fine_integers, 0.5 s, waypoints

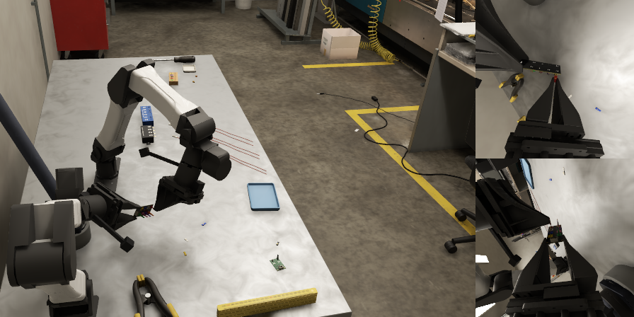R 172 -40 111, 55 71 -45, -41 -24 -88, 29. L 227 -1 96, -38 -28 -88, 54 71 -45, 4. Camera 275 -1005 865, 13 84 -53, 99 -12 5
17239,-4027,11073,-18751,8274,-3053,2880,22691,-83,9634,-9340,-26459,5771,440

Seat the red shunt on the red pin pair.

17248,-4048,11104,-18738,8276,-3095,1875,22371,228,9719,-9146,-26388,5614,140
